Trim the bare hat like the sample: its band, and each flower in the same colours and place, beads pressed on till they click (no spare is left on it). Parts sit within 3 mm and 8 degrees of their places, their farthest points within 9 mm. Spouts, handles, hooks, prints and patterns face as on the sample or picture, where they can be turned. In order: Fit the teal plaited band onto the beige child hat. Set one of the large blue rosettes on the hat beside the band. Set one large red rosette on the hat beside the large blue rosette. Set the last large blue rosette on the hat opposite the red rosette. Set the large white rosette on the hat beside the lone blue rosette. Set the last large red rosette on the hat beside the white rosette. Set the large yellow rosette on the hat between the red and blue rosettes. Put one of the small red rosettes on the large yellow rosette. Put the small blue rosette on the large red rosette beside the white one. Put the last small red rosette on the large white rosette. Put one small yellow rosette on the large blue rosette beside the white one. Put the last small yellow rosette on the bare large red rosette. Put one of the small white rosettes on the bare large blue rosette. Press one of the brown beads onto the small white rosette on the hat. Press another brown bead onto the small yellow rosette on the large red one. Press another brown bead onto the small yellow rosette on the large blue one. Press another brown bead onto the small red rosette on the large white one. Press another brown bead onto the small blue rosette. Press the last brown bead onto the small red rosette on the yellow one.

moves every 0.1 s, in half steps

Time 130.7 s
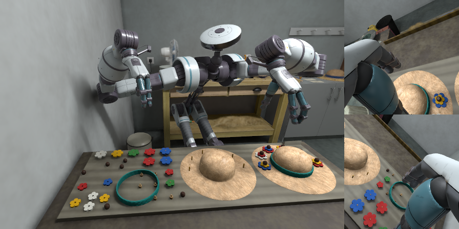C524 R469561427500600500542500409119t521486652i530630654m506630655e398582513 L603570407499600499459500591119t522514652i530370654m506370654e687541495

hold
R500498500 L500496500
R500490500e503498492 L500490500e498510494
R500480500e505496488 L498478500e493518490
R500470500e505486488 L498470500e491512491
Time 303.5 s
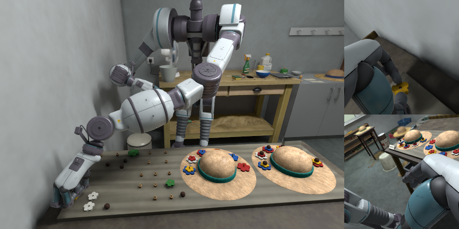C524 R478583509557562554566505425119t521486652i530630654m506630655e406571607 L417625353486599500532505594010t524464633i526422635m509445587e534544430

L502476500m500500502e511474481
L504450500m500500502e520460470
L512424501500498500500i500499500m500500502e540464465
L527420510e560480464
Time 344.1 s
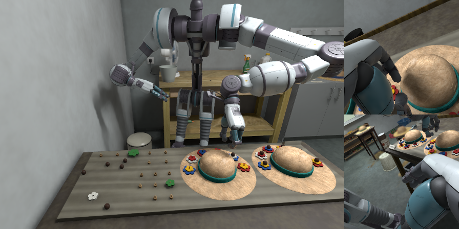C524 R478583509557562554566505425119t521486652i530630654m506630655e406571607 L554606405487599493478504598013t524465633i526418636m509446593e670526447

L400492447500504500500e415530432
L400496449e411532438
L402498451500504500500e412530442
L400498451e410526446
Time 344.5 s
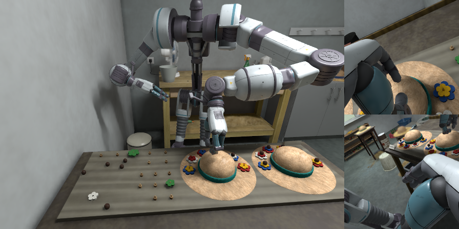C524 R478583509557562554566505425119t521486652i530630654m506630655e406571606 L534605394487599494481504598013t524465633i526418636m509446593e652532434

L402502451498504500500e408524453
L400498449498504500500e409518457
L400500451e407516461
L400500451498504500500e407514463
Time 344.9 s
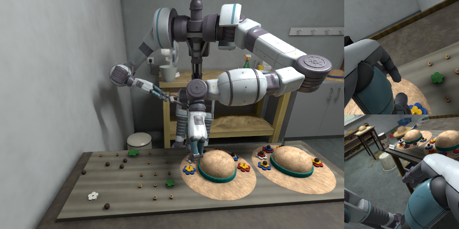C524 R478583509557562554566505425119t521486652i530630654m506630655e406571607 L516606386487599494482503598013t524465633i526418636m509446593e633536425

L400498449498504502500e407510467
L402502449e408510471
L402500449498502500500e406508475
L402500449498504500500e404504479
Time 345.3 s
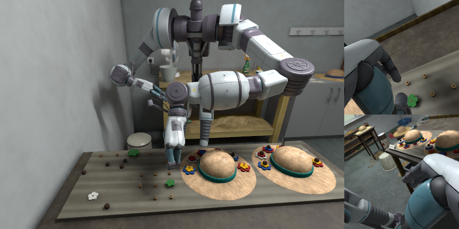C524 R478583509557562554566505425119t521486652i530630654m506630655e406571607 L493605374487599494485504599013t524465633i526418636m509446593e613538418

L400500451e405502483
L402500449498504502500e403500487
L402502451e401500491
L402502449498504500500e399498493
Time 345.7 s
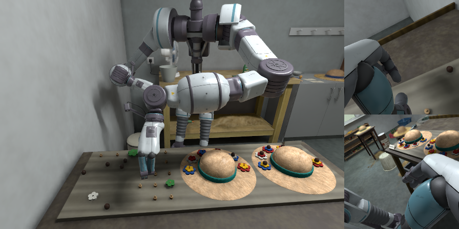C524 R478583509557562554566505425119t521486652i530630654m506630655e406571607 L473606364487599495487503599013t524465633i526418636m509446593e593538415

L402512449e396502500
L404526451498504502500e396506506
L414544454
L427560461498504502500
